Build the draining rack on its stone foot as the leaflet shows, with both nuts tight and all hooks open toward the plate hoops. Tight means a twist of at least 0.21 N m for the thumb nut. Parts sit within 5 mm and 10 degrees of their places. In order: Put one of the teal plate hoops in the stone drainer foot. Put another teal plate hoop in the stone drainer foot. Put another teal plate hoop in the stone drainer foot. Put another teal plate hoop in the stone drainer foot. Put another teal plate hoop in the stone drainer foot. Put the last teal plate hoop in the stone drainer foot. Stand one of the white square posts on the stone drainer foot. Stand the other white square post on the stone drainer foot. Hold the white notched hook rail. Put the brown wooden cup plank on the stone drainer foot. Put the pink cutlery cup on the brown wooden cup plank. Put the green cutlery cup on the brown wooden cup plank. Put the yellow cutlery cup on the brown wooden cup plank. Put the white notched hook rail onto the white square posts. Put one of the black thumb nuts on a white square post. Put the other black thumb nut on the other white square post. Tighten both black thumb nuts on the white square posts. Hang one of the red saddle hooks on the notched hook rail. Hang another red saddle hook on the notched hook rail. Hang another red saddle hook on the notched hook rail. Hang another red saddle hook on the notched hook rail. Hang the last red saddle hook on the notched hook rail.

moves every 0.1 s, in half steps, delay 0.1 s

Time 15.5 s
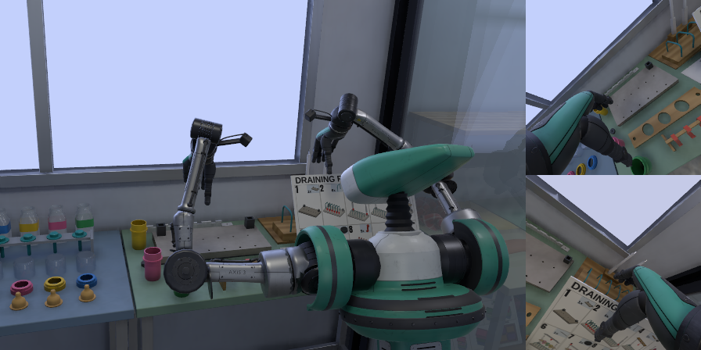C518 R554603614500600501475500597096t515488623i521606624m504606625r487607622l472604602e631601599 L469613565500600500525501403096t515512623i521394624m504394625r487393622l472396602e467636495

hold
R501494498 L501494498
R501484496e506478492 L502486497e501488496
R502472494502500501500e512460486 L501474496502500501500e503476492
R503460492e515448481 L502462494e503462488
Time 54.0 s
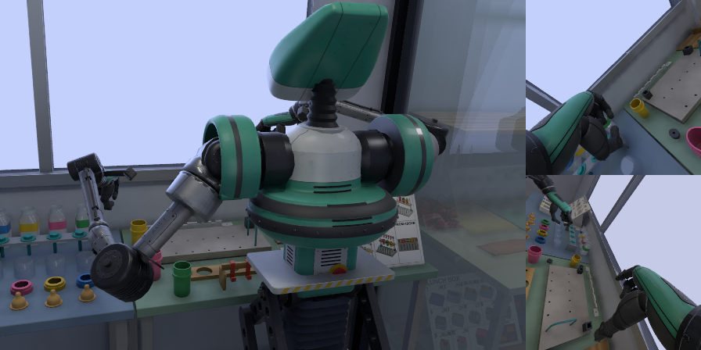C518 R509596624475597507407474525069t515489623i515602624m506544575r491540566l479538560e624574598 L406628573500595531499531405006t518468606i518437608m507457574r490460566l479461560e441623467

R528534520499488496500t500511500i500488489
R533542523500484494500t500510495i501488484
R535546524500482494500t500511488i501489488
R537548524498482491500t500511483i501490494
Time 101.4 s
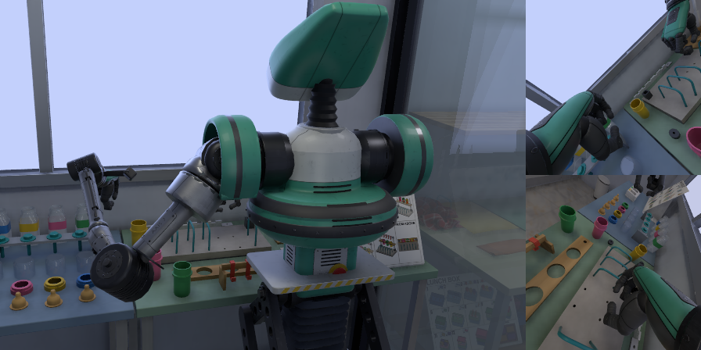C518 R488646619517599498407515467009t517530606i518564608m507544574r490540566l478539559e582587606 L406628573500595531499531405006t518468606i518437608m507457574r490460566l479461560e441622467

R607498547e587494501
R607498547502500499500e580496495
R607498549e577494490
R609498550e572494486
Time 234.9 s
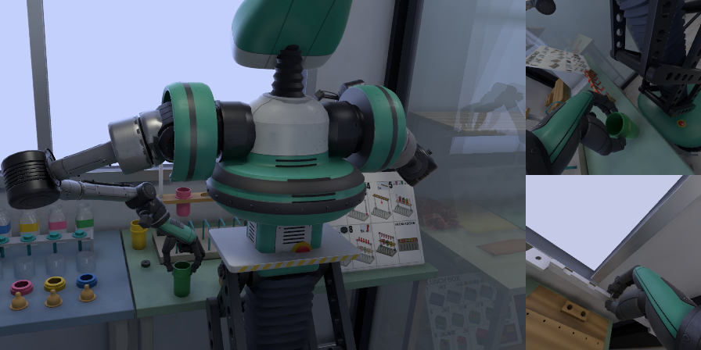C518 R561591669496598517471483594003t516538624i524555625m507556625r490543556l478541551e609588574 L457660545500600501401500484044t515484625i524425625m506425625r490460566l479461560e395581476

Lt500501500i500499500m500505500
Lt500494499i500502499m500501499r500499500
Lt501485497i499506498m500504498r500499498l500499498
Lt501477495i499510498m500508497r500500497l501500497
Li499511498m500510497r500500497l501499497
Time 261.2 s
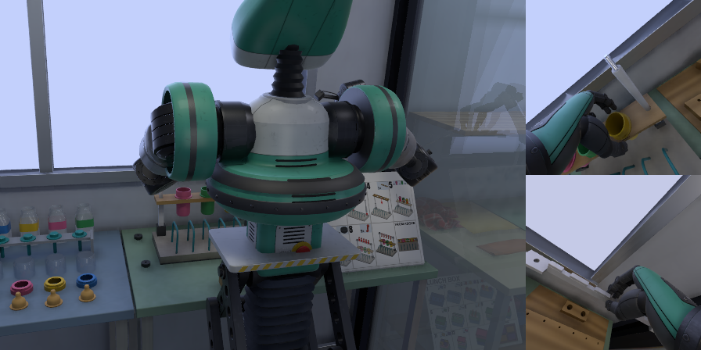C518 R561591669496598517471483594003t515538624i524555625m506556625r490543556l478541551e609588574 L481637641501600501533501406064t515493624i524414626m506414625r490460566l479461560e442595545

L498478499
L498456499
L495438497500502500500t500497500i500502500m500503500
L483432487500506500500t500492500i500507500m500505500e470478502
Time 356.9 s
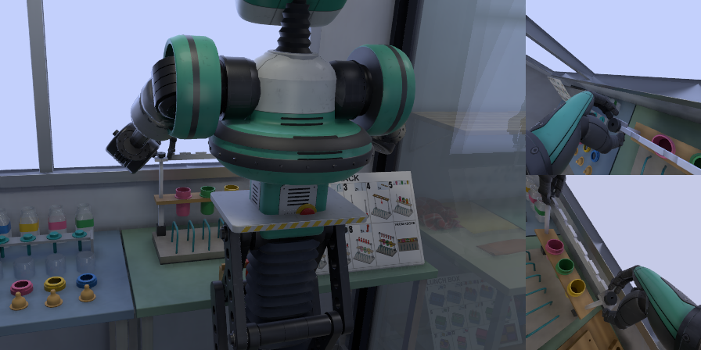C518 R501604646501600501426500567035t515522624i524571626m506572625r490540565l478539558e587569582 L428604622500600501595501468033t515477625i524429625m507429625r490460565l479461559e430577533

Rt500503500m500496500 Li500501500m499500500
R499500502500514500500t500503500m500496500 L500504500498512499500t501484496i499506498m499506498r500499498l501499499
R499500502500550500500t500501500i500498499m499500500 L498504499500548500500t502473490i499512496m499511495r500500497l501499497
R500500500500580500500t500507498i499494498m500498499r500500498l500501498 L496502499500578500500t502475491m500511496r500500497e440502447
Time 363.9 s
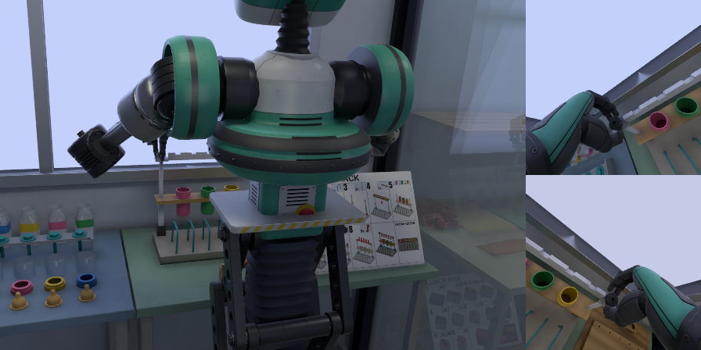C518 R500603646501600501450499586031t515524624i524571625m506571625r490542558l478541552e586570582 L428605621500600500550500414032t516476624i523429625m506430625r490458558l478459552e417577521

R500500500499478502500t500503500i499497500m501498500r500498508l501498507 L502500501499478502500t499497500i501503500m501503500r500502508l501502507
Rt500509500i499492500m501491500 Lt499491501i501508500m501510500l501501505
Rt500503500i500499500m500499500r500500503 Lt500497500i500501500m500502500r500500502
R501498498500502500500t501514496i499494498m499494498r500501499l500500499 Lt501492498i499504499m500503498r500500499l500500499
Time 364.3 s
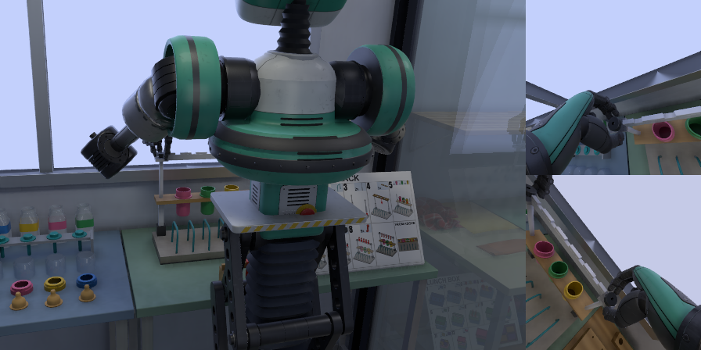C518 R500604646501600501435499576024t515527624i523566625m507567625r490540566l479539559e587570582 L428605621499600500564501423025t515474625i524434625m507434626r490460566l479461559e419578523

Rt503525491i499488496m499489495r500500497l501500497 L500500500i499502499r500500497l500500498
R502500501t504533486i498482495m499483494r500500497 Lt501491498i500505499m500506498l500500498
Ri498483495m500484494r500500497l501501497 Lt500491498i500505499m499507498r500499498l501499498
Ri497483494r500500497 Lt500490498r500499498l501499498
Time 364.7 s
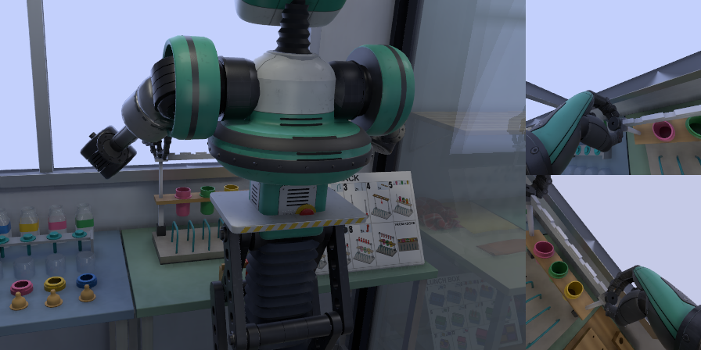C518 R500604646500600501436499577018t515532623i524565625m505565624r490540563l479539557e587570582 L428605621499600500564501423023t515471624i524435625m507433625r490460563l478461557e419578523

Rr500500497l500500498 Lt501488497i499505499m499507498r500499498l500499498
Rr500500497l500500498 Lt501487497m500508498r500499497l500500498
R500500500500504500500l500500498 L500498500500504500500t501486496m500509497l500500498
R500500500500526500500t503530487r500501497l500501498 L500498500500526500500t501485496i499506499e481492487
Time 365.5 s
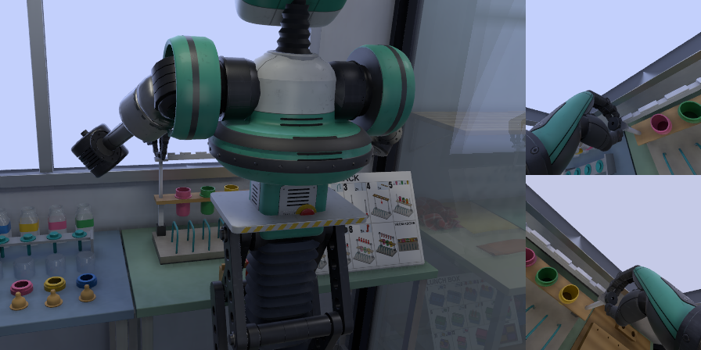C518 R501604646500600501461499592019t514531623i524564625m506566624r490541557l479541552e583572582 L428605621499600500539500408020t516470624i523435625m506435625r490458559l478460554e414576519

R500498500502558499500 L500498500502560499500t500480493m500511496
R500498500502538499500i497486495r499502499 L500498500502538499500t500478493
Rt505528489 Lt500477492i498511496
Lt500476492i498513496m500511496
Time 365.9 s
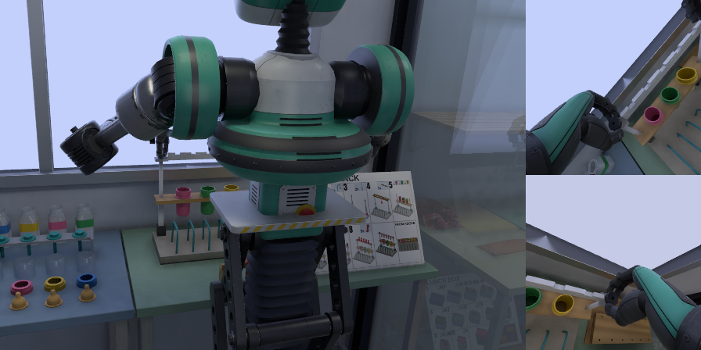C518 R500604646500600502499498600018t514531623i524564625m506566624r490542556l478542551e576574582 L428605621499600500501500400020t517471624i523435625m506436625r490458559l478459553e411574516

Lt500475491r500499499
hold
Lt500474490i499515495m499513495l501500499
Rt502514496i499493498m500493498 Lt500486496i499508498m500507498
R500498500500498500500t500500499i500499500m500499500 Lt500501500i499500500m501500500r500501500l500500501
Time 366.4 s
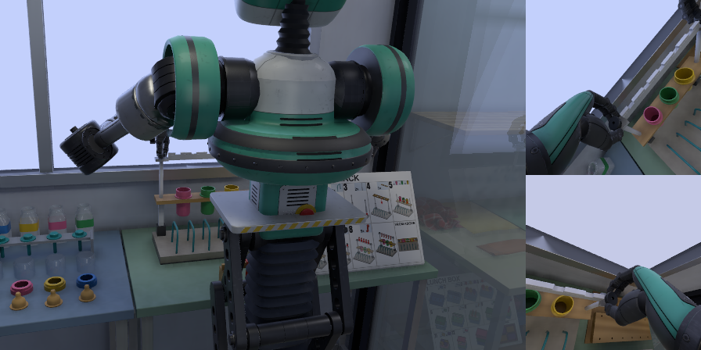C518 R500604646500600502500498600019t515531624i524564625m506565624r490543556l478542551e575573582 L428605621500600501500501400020t517470624i523435625m506436625r490458558l479459553e411574515

Rt500499500i500501500m500501500 L502498501499498502500i500499500m500499500l499500501
R500500500500498500500t500499500i500502500m500502500 Lt500501500i500498500m500498500
R500500500500478500500t500499500i500502500m500502500 L500500500500478500500t499501500i500498500m500498500
R500500500498442499500t500499500i500503500m500503500e546488498 L499500498498444499500t500502500i500497500m500497500
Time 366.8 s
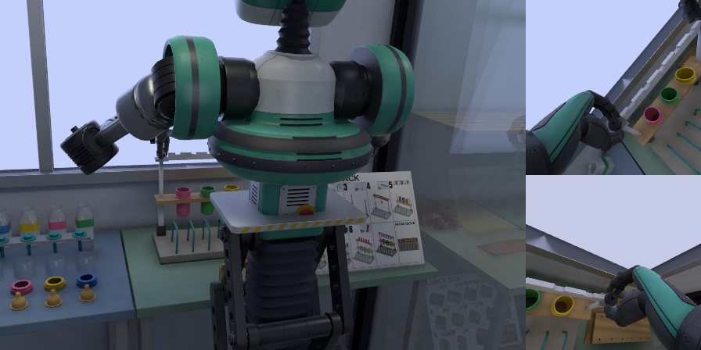C518 R500603646501600502497498600024t514528624i524567625m506568625r490543556l478542551e575573582 L428605621499600500503500400025t517473624i523433625m506433626r490458558l478459553e411574516

R502500499498418499500t500493500i500505500m500506500r500499504l500499503 L501500498498418499500t499506500i500495500m500495500r500500502l501501502
R504498501499408502500m500504500 L504500501500408500500t499505500i500497500r500500504l501501503
R502500501499426502500m501501500r501497504l501498506 L504500501500426500500l500500503
R501498502499462502500r500499505l500499503 L502498501499462502500t499501500i501500500r500499503l500500502
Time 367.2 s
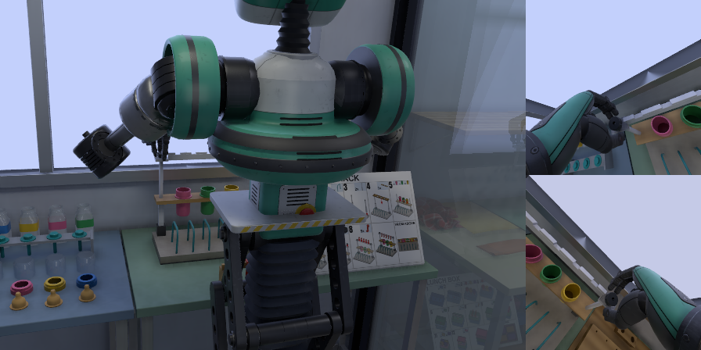C518 R501604646501600501443499582035t514522624i524571625m506573625r490542559l478541554e585571582 L428605621500600500556500417034t516478624i523429625m507428626r490459561l478460556e416577520

Rt501506500i499495500m500495500r500499506l501499505 L498500499t499494500i501506500m500507500r500501504l501501503
R499500498500500500500t501511500i499489500m500490500 Lt499489500i500511500m500511500
R499500498t501503500i499499500m500499500 Lt500491498i499504499m500505498
R501500498500502500500t501513497i499495499m500494498r500500499l500500499 L501500498500502500500t501490497i499503498m499503497r500500498l500500499
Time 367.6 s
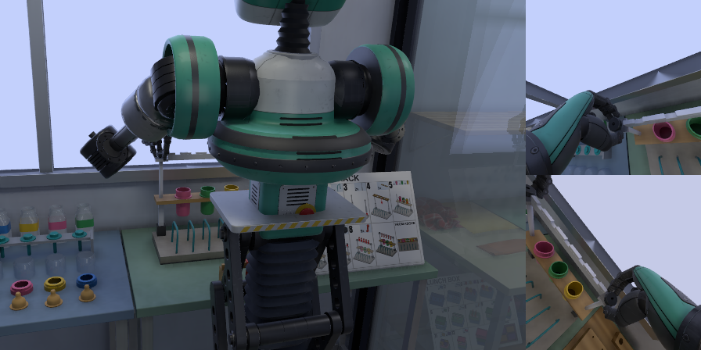C518 R500603646501600501436499576024t515527624i523566625m506566625r490540566l479539559e587570582 L428605621499600500564501423023t515473625i524435626m507434626r490459566l479461559e419577523

Rt503526491i499489496m499489495r500500497l500500497 L502500501t501486496i499505498m499506497r500500497l500500498
Rt503532486i498483494m499484493l501500497 L500498500500500500500t501487497i500508499m499509498r500500497l500500497
Rt503530487r500500497l501501497 L500498500t501486497m500510498r500500498
Rt503530487i498482494m500483493r500500497 Lt501485496i499507498m500510497r500499498l500499498
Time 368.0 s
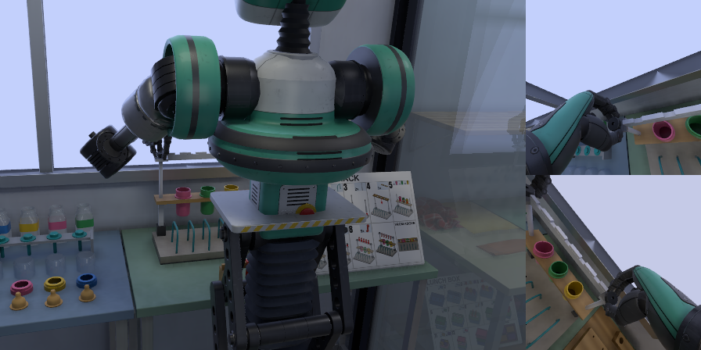C518 R500604646500600501436499577019t516532623i523566625m506566624r490540563l479539557e587570582 L428605621499600500564501423022t515471624i524436625m506433625r490459562l479461556e419578522

Ri498482494l500500498 Lt501483496i499507498r500499498
Rr500500497l500500498 Lt501482495r500499498l501499498
R500498500500512500500l500500498 L500500500500514500500t501481494i499508498m499511496r500499498
R500498500500538500500 L500500500500538500500t501480494r500499498l500499498
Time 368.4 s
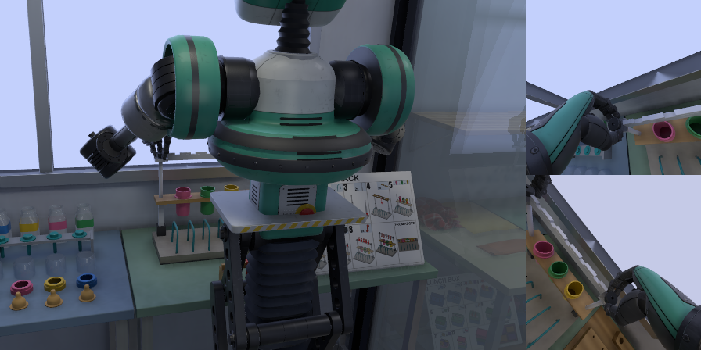C518 R501604646501600501439499579019t515531623i524565625m506565624r490540559l479540553e586570582 L428605621499600500561501420021t515471624i524436625m506434626r490458560l479459554e418577522

R498498499500556500500t503529488i497485495m499485494r500501498l500501498 L498498499500556500500t502479493i498509497m500512495r499499498e467486475
R496498499502562501500 L499498498500562500500t502478493i498510497r499499498l500499498
R498498499502564501500t505528488 L498498499501564498500t501478492r500500498
R500498500502564501500t505527489i498486495m500485494r500501499l500501499e457504505 L500498500501564498500t501476491i498511496m499512495
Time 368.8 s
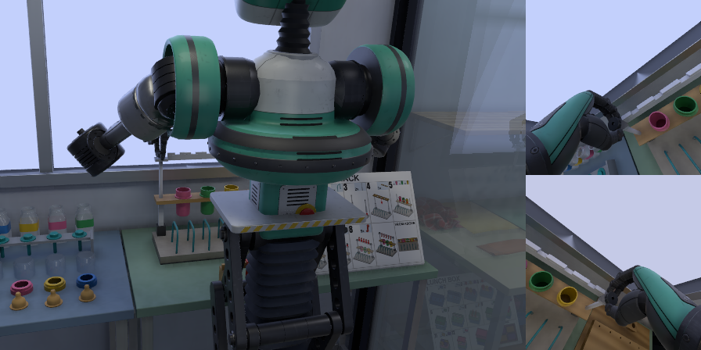C518 R500604646500600501477499597019t514531623i524564625m506566625r490541557l478541552e580573582 L428605621499600500522500402020t516470624i524436625m507435625r490457557l478458552e412575517

R500498500501550498500 L500498500502550499500t501475491r500500499
R500498500501524498500t505526489r499501499 Li498513496m499513495
L500498500500508500500t499474490i498515495
L502498499500502500500
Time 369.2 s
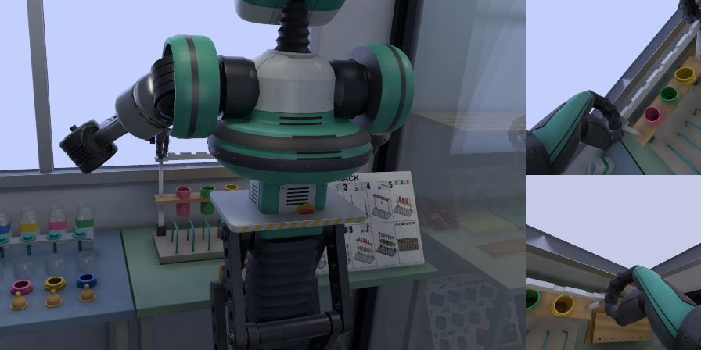C518 R500604646500600501500499600019t514531623i525564625m507566625r490542556l478542551e576573583 L428605621499600500500500400020t517470624i523435626m506436625r490457557l478458552e411573515

R501498498500500500500t505526490i497487496m499486494r500502499
hold
Rt503516495i498492498m499491497r500501500 Lt499484495i499509497m500507497
R500498500t500503499i500498499m500498499r500499500 L500498500500498500500t500497500i500502500m500501500
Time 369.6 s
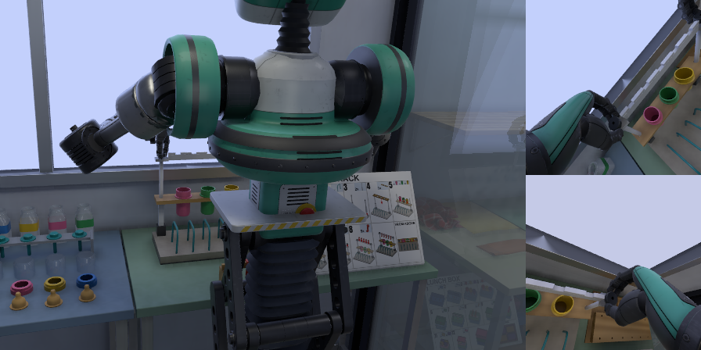C518 R500604646501600501500499600019t515531623i524565625m506565625r490543556l478542551e576573583 L428605621499600501500501400020t516470624i523435626m506436625r490457557l478458552e411573515

R500498500500498500500t500499500i501500500m500501500 Lt500501500i500499500m500499500
Rt500499500i501501500m501502500r500499500 L502498499498498499500t500501500i500498500m500499500
R500498500500484500500t500499500i500502500m500502500 L501500498498484499500t500501500i500497500m500498500
R500500500500450500500t500498500i500503500m500502500 L500500500500450500500t500502500i500497500m500498500
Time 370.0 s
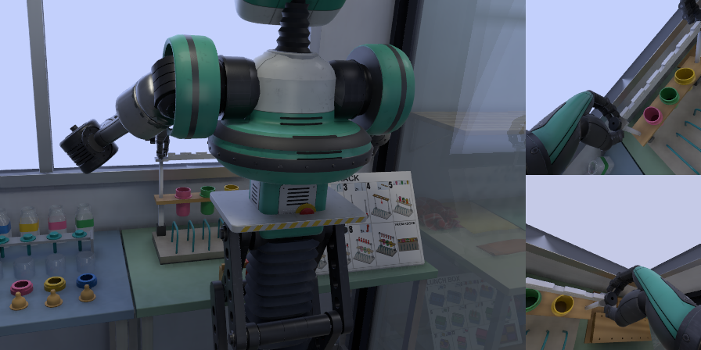C518 R500603646501600501495499600024t515528624i525567625m507568625r490542556l478542551e576572583 L428605621500600500505500400025t517473625i523432626m506433626r490457557l478458552e411573516

R502500501498420499500t500494500i500506500m500505500r500499502l500499502 L500500500500422500500t499506500i500495500m500495500r500501502l500501501
R504500499498410499500t500494500i499504500m500504500r500499504l500499503 L502500501500410500500i500497500l500500503
R504498501499422502500m500502500r500499507l501498506 L502500501499420502500r500502506l500502505
R502500501499454502500r500499506l501499504 L502498501499454502500r500500504l500501503
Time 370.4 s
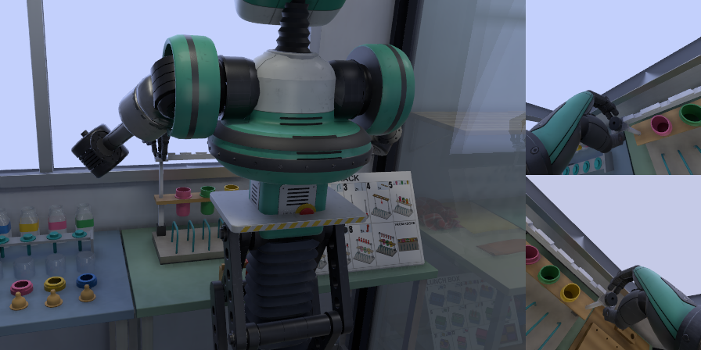C518 R500604646502600501446500584034t514523624i524571625m507572625r490541559l478541553e584571582 L428605621500600501554500416034t516478625i523428626m506429626r490459559l478459554e416576519

R498500499499484502500t501505500i500496500m500496500r500500506l501499505 Lt499493500i501505500m501506500r500501506l501502505
Rt501511500i500491500m500490500 Lt499493500i501506500m501507500
R499498498500502500500t501502500i500499500m500499500 Li500506500
Rt501512497i499495499m499494498r500500499l500500499 Lt500497500i500506500m500506500r500500501
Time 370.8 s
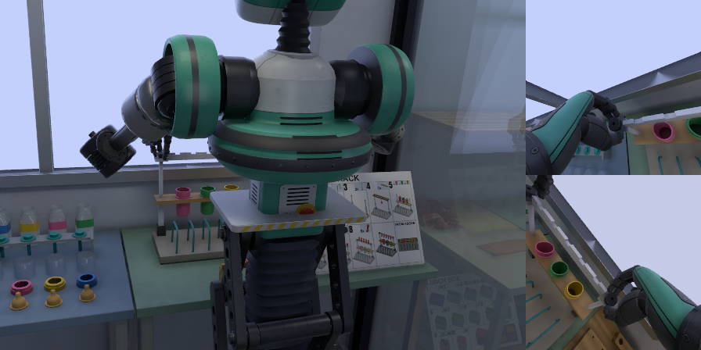C518 R500603646501600501436499577024t515527624i524566625m507567626r490541566l479539559e586570582 L428605621499600501564501423024t515473625i524434626m507434626r490460566l479461559e419577522

R502500501t502524492i498489497m499489495r500500497l500500497 Lt501489497i499505498m499506497
Rt504534486i498482495m499483493 Lt502475492i498510497m499511495r500500497l500500498
Rt503531487i498483494r500500497l501501497 Lt503467487i498513495m499515493l501500497
Rt503531487i497483494m500482493r500500497 L498500499t503473490i498511496m499514494r500500497
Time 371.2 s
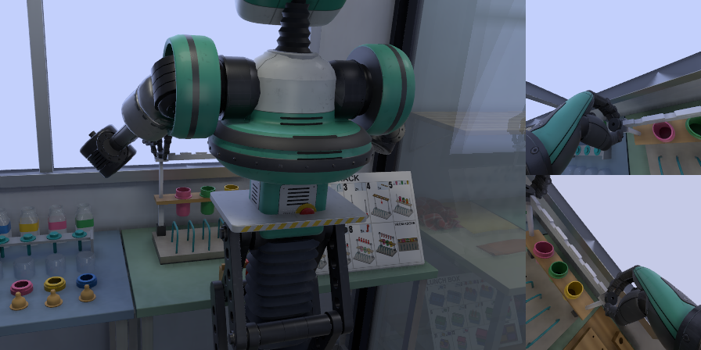C518 R500603646501600501436499577019t516532623i524565625m506566625r490541563l479540556e586570582 L428605622499600501564501423020t515471624i523437625m506434626r490460563l479461558e419577522

Ri497483494l501501498 Lt503472489i498512496m499516493r500500497l501499497
Rt503530487i497485495m499483493r500500497l500500498 L499500498498500499500r500500497
R500500500500510500500t502523491i498489496m499487495l500500498 L501500498498510499500t503473490i499511496r500500497l500500498
R500500500500534500500t501520493i498490497m499489496r500501497l500500498 L500500500500532500500t502474490m499515493r500499497l500500498
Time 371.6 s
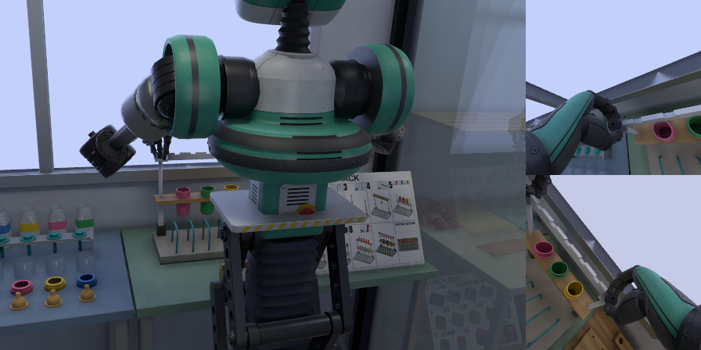C518 R500603646501600501437499577019t516531624i523564625m506566625r490540560l479540554e586570582 L428605621499600500563501422020t515470624i523437625m506434626r490460560l479460555e419577522

R500500500500554500500i499490497r500501497l500501498e485506502 L498500499500552500500t502475491i499510497l500500498
R499500498502562501500t502523492i499489497m500487495 L498498499500562500500t502476491m500513494r500499498l500499498e466484474
R498500499502562501500t503526490i498487496m500486494r500501498 L498498499501564498500m500513495r500499498
R498500499500562500500t504529488i498486495m500485493l500501499 L498498499501564498500t501477491l500499499
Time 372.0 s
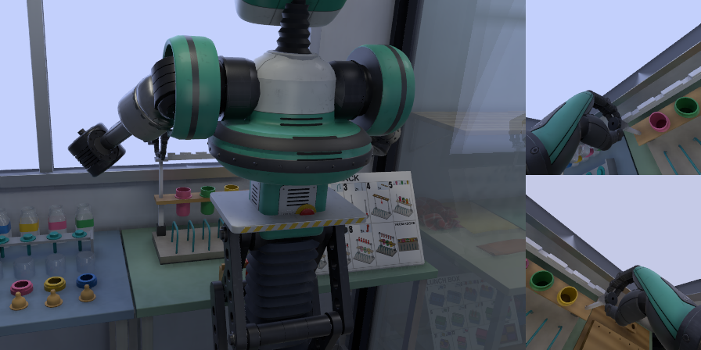C518 R500603646500600501476499597019t514531624i524564625m506566625r490542556l478541551e581572582 L428605621499600500524500403019t516470624i524437625m506435625r490459557l479460552e412574517

R500500500500554500500t505528488r499502499 L500498500502554499500r499499499l500499499
R500498500501530498500t506528489 L502498501502530499500
Rm499485494 L502498501500510500500t498477492i498512496m500511496r499499499l500499499
hold
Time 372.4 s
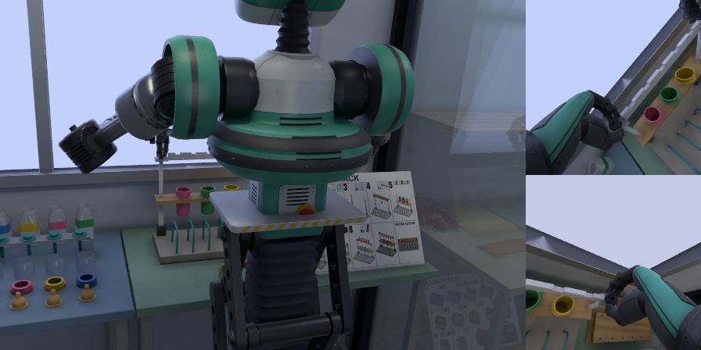C518 R500604646501600501500499600019t513531624i525563625m506566625r490543556l478542551e575573583 L428605621499600500500500400020t518471624i524435626m506436625r490458556l478459551e410573516

Lt497476491
hold
Rt505523491i497490497m500488495 Lt497480493i499511496m499509496
Rt502510497i499496499m500495498 Lt499492498i500505499m500504499
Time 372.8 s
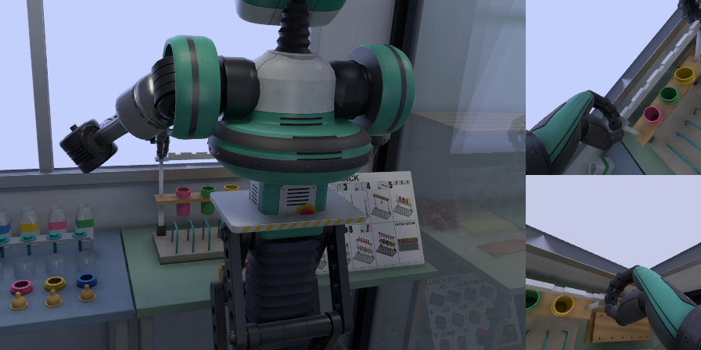C518 R500603646501600501500499600019t513531624i524564625m506566625r490543556l478542551e575573583 L428605621499600500500500400020t517471624i523435625m506436625r489458556l478458551e410573516

R500500500500498500500t500499500i501500500m500501500 L501498498500500500500t501500500i500499500m501500500
Rt500499500i501501500 L501498498500498500500t501501500m501499500
R502500501500496500500t500499500i500502500m500501500 L500500500500496500500t500501500i500498500m500498500
R500500500500468500500t500499500i500502500m500502500 L500500500498468499500t500502500i500498500m500498500
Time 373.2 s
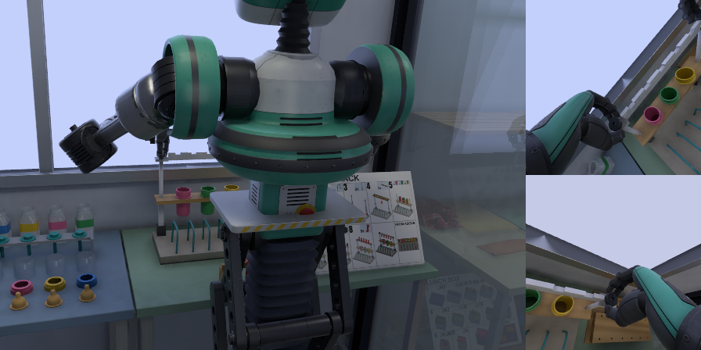C518 R500603646501600501498499600023t513528624i525566625m506568625r490543556l478542551e576573583 L428605621499600500502500400024t518473624i523433626m507434626r489458556l478458551e410573516

R500500500500432500500t500496500i500504500m500504500 L500500500498434499500t500504500i500495500m500496500r500500501l500500501
R502500499498412501500t501493500i499505500m500505500r500499502l500499501 L502500501500412500500t498505500i500495500m500495500r501502503l500501501
R504500499498410501500t501495500m500503500r500498506l501498505 L502500501499410502500r500502506l501502505
R502500501499438502500r500499504l501497505 L502498499499436502500t498502500i500499500r500501504l501501503
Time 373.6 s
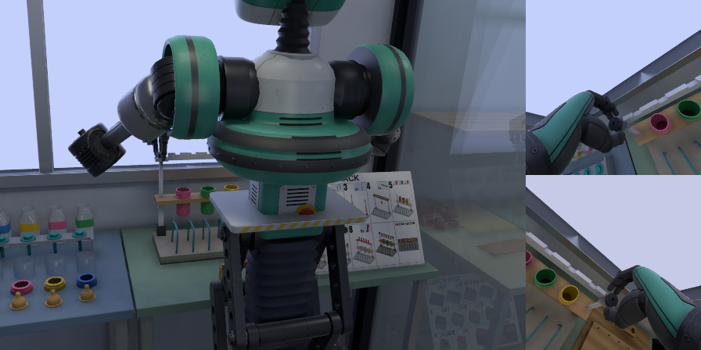C518 R500604646501600501452500588033t514523624i525570625m506572625r490542557l478541551e583571582 L428605621500600500547500412033t517477624i524429626m507429626r490459558l478459552e414576518

R499498502501472502500t501502500i499499500m500498500r500498508l501498507 L500500500499472502500t498497500i500502500m500503500r500500507l501502507
Rt501507500i500493500m500493500 Lt499494500i500508500m500506500
R499500498500500500500t501508500i500492500m500491500 Li500511500m500506500
Rt501507499i500498500m500497499r500500501 Lt500495500i500506500m500506499r500500501
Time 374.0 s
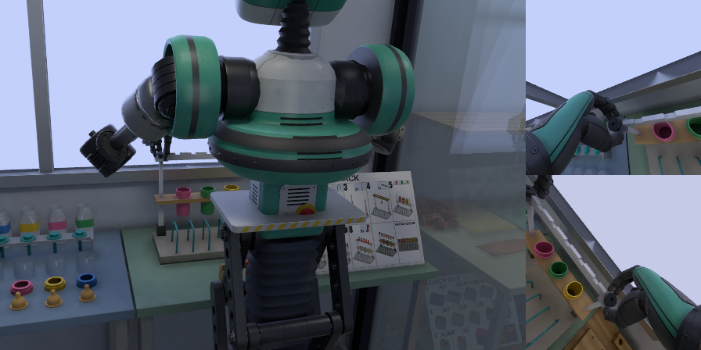C518 R500603646500600502435499576024t515527624i524566625m506567625r490540566l479539559e587570582 L428605621499600500564501423025t515474625i524435626m507433626r490459566l479461559e419577523

R502500499500502500500t502518495i498493498m500493497r500501498l500501498e503494503 Lt500497499i500501499m499503499
R502500501t503530488i498487495m499487494r500500497l501500497 Lt501484496i499505498m499507497r500500498l500499498
Rt503531487i498484494m499484493r500500497l501500497 Lt502474491i498511496m499511495r500500497l501500497
Rt503531487i498482494m500482493r500500497l501500498 Lt503469487i498514495m499515493r500500497l501500497
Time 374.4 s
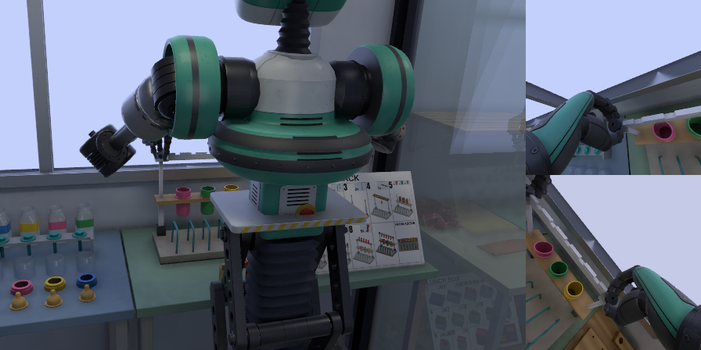C518 R501604646500600502436499577019t515532623i524565625m505566625r490540563l479539557e587569583 L428605621499600500564501423021t515472624i523437625m506434626r490459564l479461558e419577523

Rr500500497l501500498 Lt503467486i498515494m499517492r500500497l501499497
Ri497484495r500500497l500500498 Lt503469487r500500497l501500497
Ri497485495r500500497l500500498 L501498498501502498500t503470487i498514495r500500497l500500498
R500498500500520500500t502526490i497488496m498486494r500501497l500500498 L501498498501520498500t503471488i498513496r500500497l500500498
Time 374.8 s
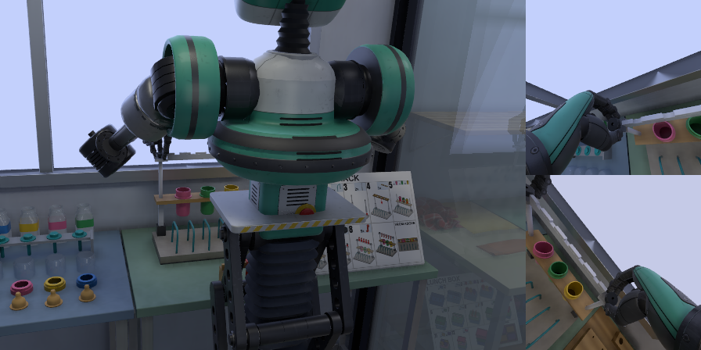C518 R500604646500600502436499577019t515531624i524564625m507566625r490540560l479539554e587569583 L428605621499600501563501422019t515470624i524438624m506434625r490460560l479461554e418577522

R501498498500546500500t501519493i498491497m499489495r500501497l500501498 L498498499500544500500t503472489i498512496m500517493l500499498
R499498498500560500500t502519494m499489496 L498498499500558500500t502474490m500516493r500499497l500499498
R499498498500562500500i498491497r500501498l500501499 L499498498500564500500t501475490m500514494
R498498499502562501500t504522492i498490497m499488495l500501499 L499498498501564498500t500476491i498511496m500512495l500499499e470480480
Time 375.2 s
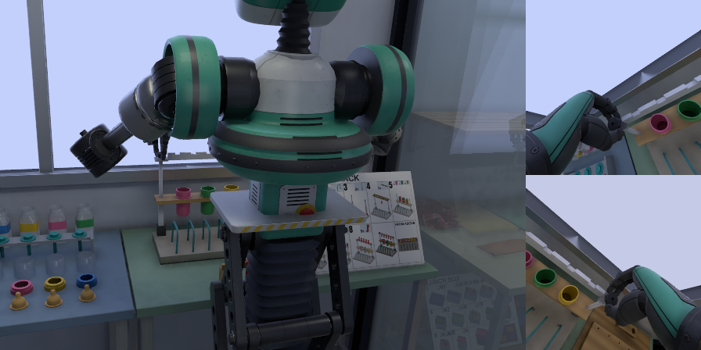C518 R500604646500600501470499595020t514530624i524564625m506566625r490541557l478540552e582571582 L428605621499600500530500405018t517470624i524437625m506435625r490459557l479460552e413575517

R500500500502562499500t505526490i498489496m500487494r500502499l500501499 L500496500501562498500t500477491r499499499
R500498500501544498500t505529488i498487495m500485493 L500496500500544500500l500499499
Rt506529488i498486495l500501500 Lr500499499
Rt506528489i497488496m499485494
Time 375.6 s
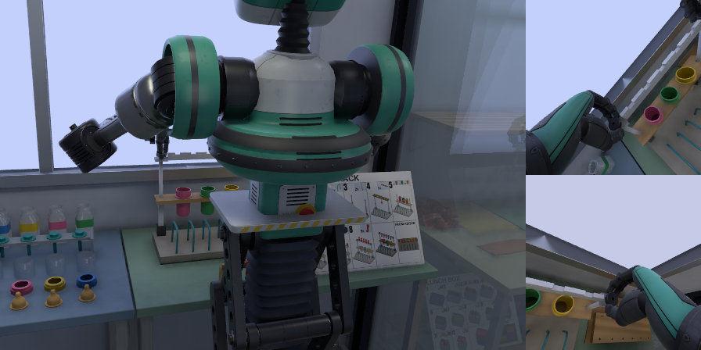C518 R500604646500600501500499600019t513531623i524563624m507566625r490543556l478541551e576573583 L428605621499600500500500400020t519470624i523435625m506436625r490458556l478459551e410573516

Rt506522492i498491497m499488495 Lt496476490i498515495r500499499
Rt507525491i498489497m499487495 L502498499
Rt507528489i498488496m500485494
Rt507529488i497487496 Lt496474490
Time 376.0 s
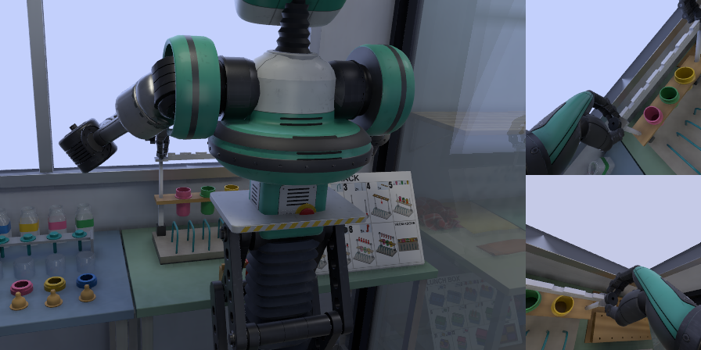C518 R500604646501600501500499600019t514531624i525564625m506566625r490543556l478542551e575573583 L428605621499600500500500400020t518470624i523435625m506436625r490457556l478458551e410573516

Rt506528489 L502498499
Rt506527489
hold
hold
Rt504516495i499493498m499491497 Lt497484495i500509497m500507497
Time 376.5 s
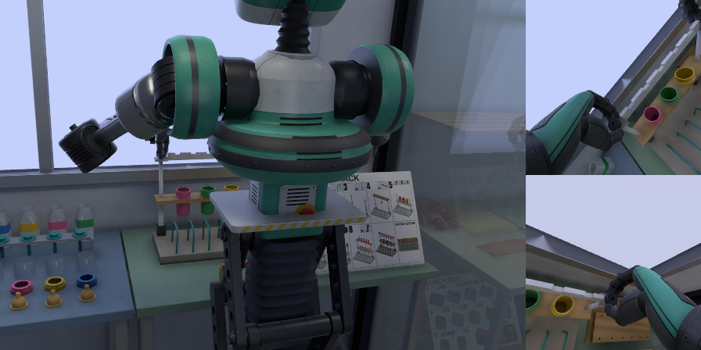C518 R500604646501600501500499600019t514531624i524564625m507566625r490543556l478542551e575573583 L428605621499600500500500400020t517470624i522435625m506436625r490457556l478458551e410573516

R501498498500498500500t501503500i500499500m500498500 L501498498500500500500t500497500i500502500m500501500
Rt500499500i500501500m500501500 L501498498500498500500t500501500i500499500m500499500
R500500500500492500500t500499500i500502500m500501500 L501498498500492500500t500501500i500498500m500498500
R500500500500462500500t500499499m500502499 L500498500498462499500t500501500i500497500m500498500
R502500501500428500500t500498500i500502500m500502500 L500498500498428499500t500502500i500497500m500498500
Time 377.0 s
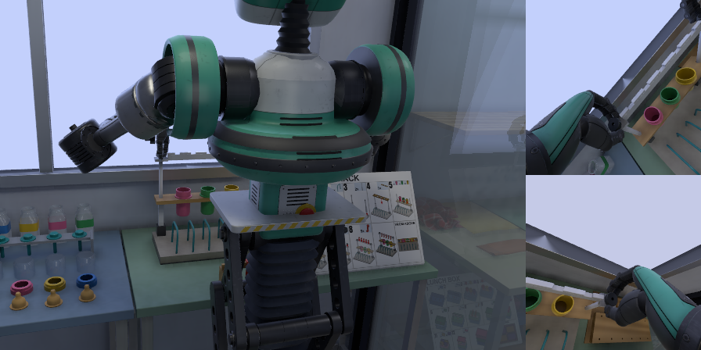C518 R500603646501600501493499600024t513528624i524566625m507568626r490543556l478542551e578572583 L428605621499600500507500400024t517473624i523434625m506433625r490457556l478458551e411573516

R504500499498410499500t501494500i500505500m500505500r500499502l500499502e559482497 L502500501500412500500t499505500i500495500m500495500r500501502l500501502
R504500499498412501500m500504500r500499504l500499503 L502500499499414502500r500501503l500501503
R502500501499444502500m500502500r500497505l501498505 L500500500499442502500t498503500i501497500r500502507l501502506
Rt501503500i500497500m500496500r500498508l501498507 Lt498496500i501503500m500504500r500502509l501502507
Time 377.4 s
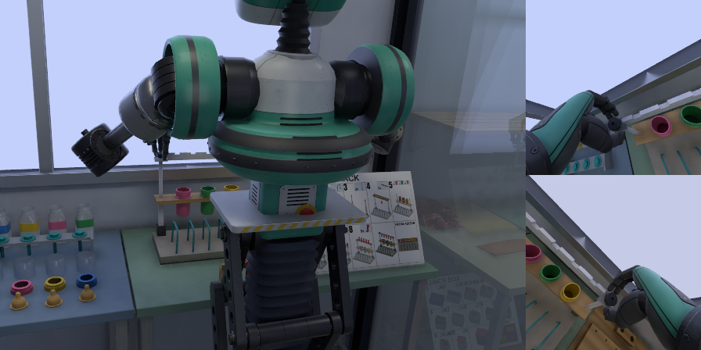C518 R501604646501600501439500579034t514522624i524571625m507572625r490542559l478541553e587569583 L428605621500600500561500420033t516477624i523429625m506429625r490458558l478460553e418577522

Rt501510500i499491500m500490500 Lt499495500i501509500m500510500
Rt501503500i499499500m500498500 Lt500495500i500510500m500505500r500500503
Rt501514497i499494499m499494498r500501499l500500499 Lt500496500i500505500m500506500
Rt503527491i498488496m499489495r500500497l501500497 Lt500494498i499502499m500504498
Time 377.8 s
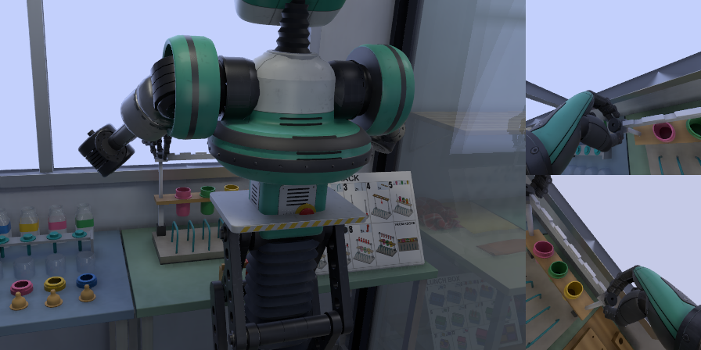C518 R500604646501600501436499577024t515527624i524566626m507566626r490540566l479539560e587569582 L428605621499600500564501423023t515474624i524436625m506435626r490460566l479461559e418577522

Rt504534486i498482494m499483493 Lt502481494i499507497m500510496r500499498l500499498
Rr500500497l501501497 Lt503469488i498513495m499515493r500500497l501500497
Ri498481494m500482492r500500497 Lm499516493r500500497l501500497
Rt503531486i497482494r500500497l500500498 Lt503469487i498513495m499518491r500500497l501499497
